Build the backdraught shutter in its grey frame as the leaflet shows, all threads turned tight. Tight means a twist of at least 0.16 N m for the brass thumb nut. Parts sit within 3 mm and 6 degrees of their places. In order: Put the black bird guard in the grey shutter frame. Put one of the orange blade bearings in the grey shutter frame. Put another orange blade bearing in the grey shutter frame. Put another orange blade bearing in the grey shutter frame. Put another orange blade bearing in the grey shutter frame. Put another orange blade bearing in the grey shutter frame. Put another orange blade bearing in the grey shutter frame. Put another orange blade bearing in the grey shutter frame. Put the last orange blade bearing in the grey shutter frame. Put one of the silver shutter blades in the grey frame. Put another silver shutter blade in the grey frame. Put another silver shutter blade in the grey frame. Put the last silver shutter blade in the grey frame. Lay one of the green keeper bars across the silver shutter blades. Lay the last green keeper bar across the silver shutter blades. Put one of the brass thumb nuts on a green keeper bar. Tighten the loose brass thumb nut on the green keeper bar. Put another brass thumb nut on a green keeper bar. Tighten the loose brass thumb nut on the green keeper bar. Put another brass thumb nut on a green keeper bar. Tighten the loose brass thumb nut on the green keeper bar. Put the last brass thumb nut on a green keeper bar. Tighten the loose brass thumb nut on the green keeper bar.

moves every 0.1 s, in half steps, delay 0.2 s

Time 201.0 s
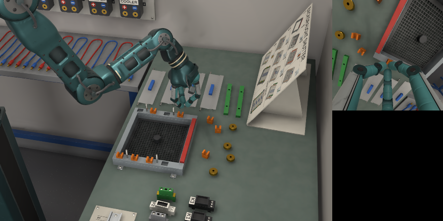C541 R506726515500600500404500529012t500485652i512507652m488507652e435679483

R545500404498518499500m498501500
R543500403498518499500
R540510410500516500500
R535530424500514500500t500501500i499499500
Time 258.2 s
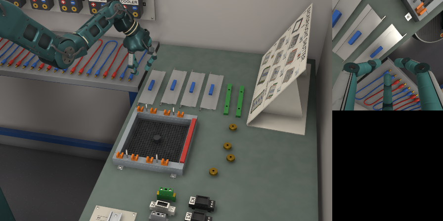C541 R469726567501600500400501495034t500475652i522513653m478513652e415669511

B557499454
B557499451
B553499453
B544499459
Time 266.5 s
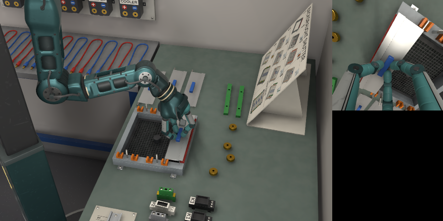C541 R498738494508600500403508524015t500482652i512507650m488507650e411685492

R501500502i499495498m501495498
R501500504i499495498m501495498
Ri499495498m501495498
R500500500i499495499m501495499
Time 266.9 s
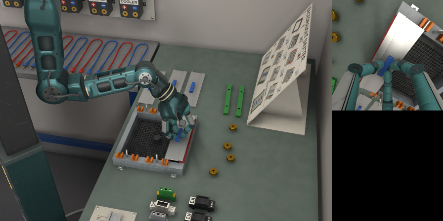C541 R499739494508600500403508524014t500482652i512507650m488507651e411685492

R500502500t500508497i499495499m501495499
R499506498i499495499m501495499
R499506498i499495498m501495498
Rt500509496i499495498m501495499
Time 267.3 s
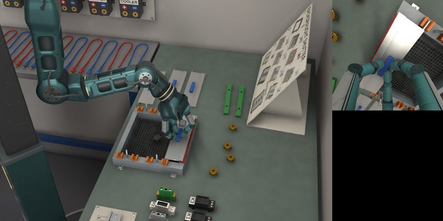C541 R499739494508600500403508524015t500482652i513507650m488507650e411685492

Ri499495498m501495498
R500500500i499495499m501495499
Rt500508497i499495499m501495499
Rt500504498i499498499m500498499
Rt500499500i500500499m500500499
Ri501501500m499501500
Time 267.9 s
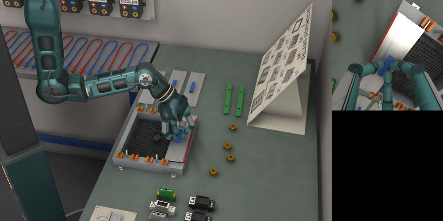C541 R498740494508600500403508524015t500482652i512507650m488507651e411685492

Rt500499500i502501500m498501500
Rt500498500i502501501m498501501
Ri503502500m497502500
Rt500497499i503502500m497502500
Rt500497500i502501500
Rt500497500
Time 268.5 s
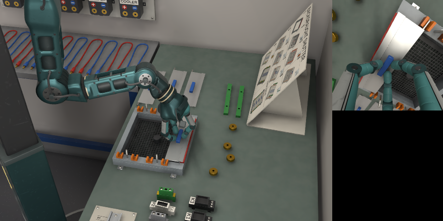C541 R498740494508600500403508524020t500479652i515509650m485509650e411685492

hold
R500488500t500497501
R500468500
R503450515t500499501i501501501m498501501
R508440540499496503500i503502501m497502501
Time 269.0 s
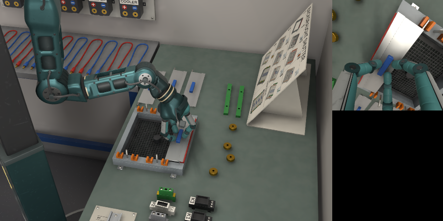C541 R498739494509600500403508524025t500476652i517510650m483510650e411685492

R515450567501492504500t500501500i503502502m497502502
R519476591501492504500
R521494605501494504500i502501501m498501501
R521500605501494504500
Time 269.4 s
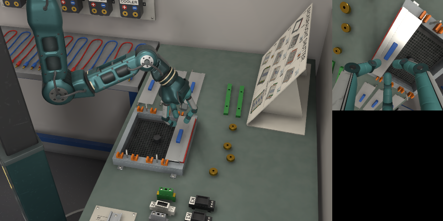C541 R500728502507600500402507521029t500475653i519511651m481511651e416685491

R521500605
R519500606502498503500
R519500606502500503500
R521500605501502504500
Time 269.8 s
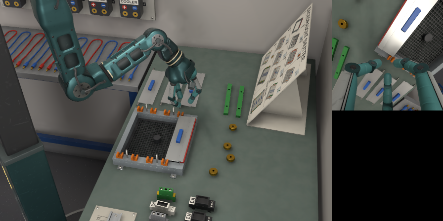C541 R504727525505600500402505517031t500476652i520512652m479512652e428685496

R521500605501504504500
R521500605499506503500
R519508598501508502500
R517522588502508503500
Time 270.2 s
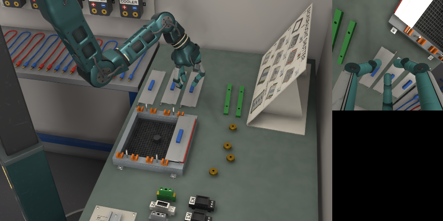C541 R509727548502600500402502518031t500476652i520512652m479512652e441682509

R513534564501506502500
R506542533
R501534509
R500516500
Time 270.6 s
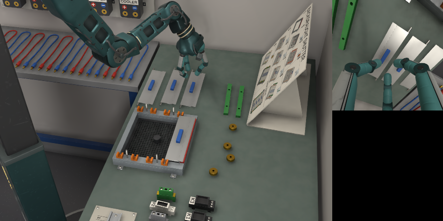C541 R512732567500600500403500524031t500476652i520512652m479512652e450675523

hold
R499500498
hold
R500510500t500499500i502501500m499501500
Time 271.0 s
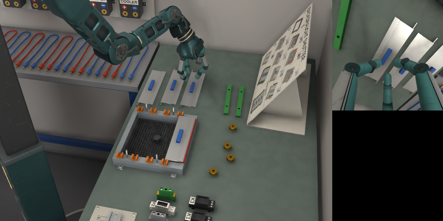C541 R512736568500600500403500524031t500476652i520512652m479512652e451675523

R502528499501502502500
R502540499
R502546499t500499500
R500544500
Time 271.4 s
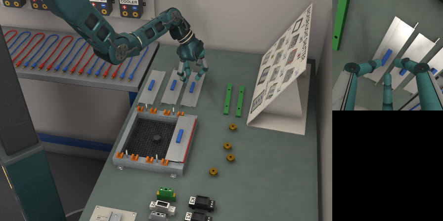C541 R512739568500600500403500524033t500475652i521512652m479512652e451675524

R500534500
R500520500
R500508500
hold
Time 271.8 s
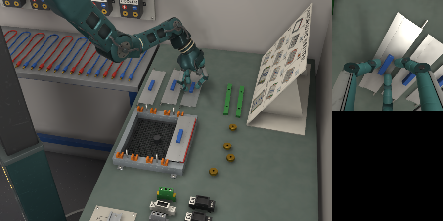C541 R513748568499600500403499525034t500475652i522513652m478513652e453674525

Ri500500501
hold
Rt500506500i497498501m504498501
Rt500511500i492495501m509495501
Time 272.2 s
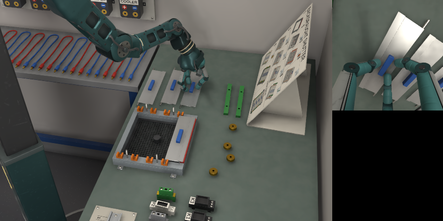C541 R513748568500600501403499525034t500475652i522513652m479512652e453673525

Ri490495500
Rt500503499i496498499m504498499
Rt500504497i496498497m504497496
Rt500506496i495497496m506496495
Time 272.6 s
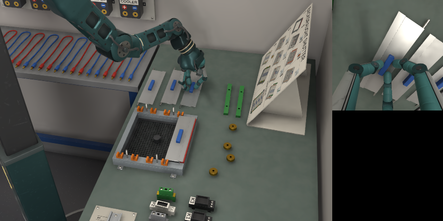C541 R513748568500600501403499525020t500482653i516510652m485509653e453673525

R498496497
R499478498t500508497i495497498m506496498
R500452500i494497498m506496498
R500428500
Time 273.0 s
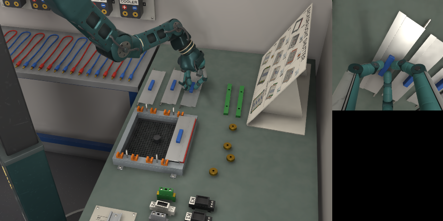C541 R513748568499600501403499525016t500482652i514508650m487508650e453674525

R496418488
R488424465500496500500
R480446439501492497500
R472474417499488496500
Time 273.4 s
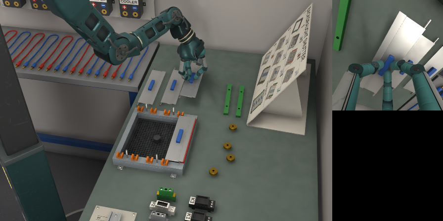C541 R513735567500600501403500525014t500482652i512507650m488507651e451675523

R469492405498488497500
R467500403498490497500
R469502405499492496500
R469500405499494496500
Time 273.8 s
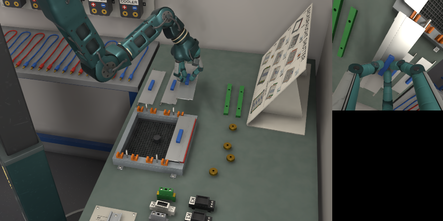C541 R507727550502600501402502517014t500482652i512507650m488507651e441682509

R470500407499496496500i497497498m504496497
R470500411499498496500
R474500423
R481500445499500498500i497497498m504496497
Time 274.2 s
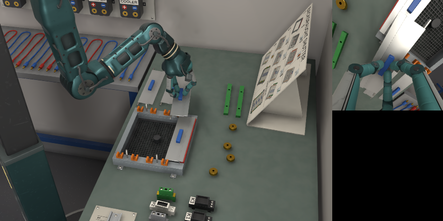C541 R500727530506600501401505512014t500482652i512507650m488507651e426685495

R490500468i497497498m504496498
R496500488i497497498m504496498
Ri497497498m504496498
Ri497497498m504496497
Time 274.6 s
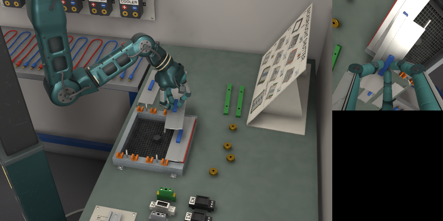C541 R496727517507600501401507512014t500482652i512507650m488507650e417685490

R500500500i498496498m504496497
R500500500499500498500i498496498m504496497 B496500495
Ri498496498m503496498 B485500481
Ri498496498m503496498 B472501464
